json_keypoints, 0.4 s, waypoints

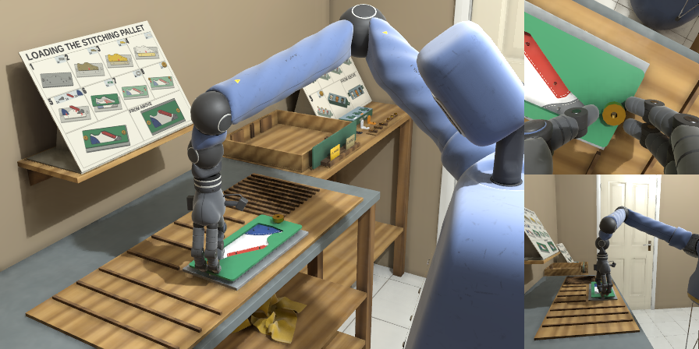R 698 -131 59, 0 0 -100, -35 94 0, 32, tips 0 -28 177, 15 26 178, -15 27 178. Base. Camera -132 906 826, 51 -77 -39, -84 -54 -3
{"arm": {"points": [698.3, -131.9, 178.6, 707.0, -155.6, 58.5, 689.1, -107.1, 58.7], "thumb": [0.0, -27.8, 176.5], "index": [15.2, 26.3, 177.8], "middle": [-15.2, 26.5, 177.6]}, "base": [0.0, 0.0, 0.000]}

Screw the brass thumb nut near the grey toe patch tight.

{"arm": {"points": [698.1, -131.7, 179.1, 721.1, -142.4, 59.0, 674.9, -119.6, 59.2], "thumb": [0.0, -28.1, 176.6], "index": [15.2, 24.7, 177.6], "middle": [-15.2, 26.6, 177.5]}, "base": [0.0, 0.1, 0.000]}
